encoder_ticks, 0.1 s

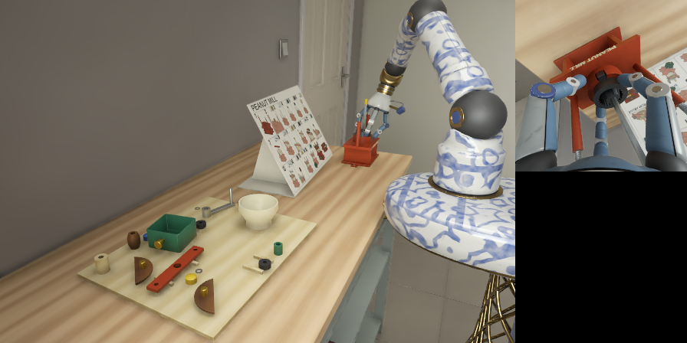R joints 51 44 -15 82 34 62 -117, 395 -424 107, 27 19 -94, 75 58 33, 55, tips 0 -34 147, 32 18 147, -32 18 147. Torso joints 582. Base. Camera 78 971 475, 46 -81 -35, -87 -49 -2
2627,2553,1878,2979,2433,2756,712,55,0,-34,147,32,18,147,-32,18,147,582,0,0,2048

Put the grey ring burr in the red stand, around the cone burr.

2628,2556,1879,2980,2435,2751,708,31,0,-42,147,-3,15,132,4,16,132,582,0,0,2048
